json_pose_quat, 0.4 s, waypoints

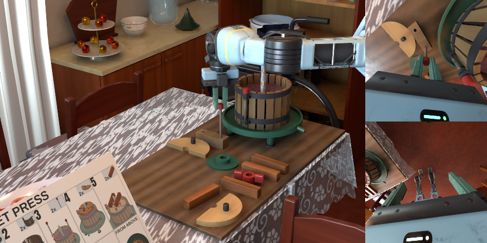R 420 -100 418, 0 0 -100, 0 -100 0, 110. L 456 537 160, -5 3 -100, -50 -87 0, 16. Base. Camera -861 1655 906, 73 -54 -42, -60 -80 -3
{"right": {"position": [0.420, -0.100, 0.418], "rotation": [0.000, 1.000, 0.000, 0.000], "gripper": 0.110}, "left": {"position": [0.456, 0.537, 0.160], "rotation": [0.007, -0.966, 0.256, 0.027], "gripper": 0.016}, "base": [0.000, 0.000, 0.000]}

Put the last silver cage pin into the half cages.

{"right": {"position": [0.419, -0.100, 0.418]}, "left": {"position": [0.477, 0.486, 0.289], "rotation": [0.007, -0.977, 0.210, 0.026], "gripper": 0.000}}
